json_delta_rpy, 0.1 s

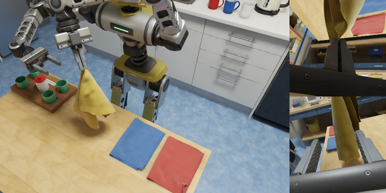R 369 -187 1090, 0 100 -9, 100 0 0, 60. L 395 35 1207, 24 41 -88, -87 50 0, 2. Base. Camera 807 524 1691, -60 -35 -72, -51 86 1

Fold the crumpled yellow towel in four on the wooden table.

{"left": {"grip": 0.00}}
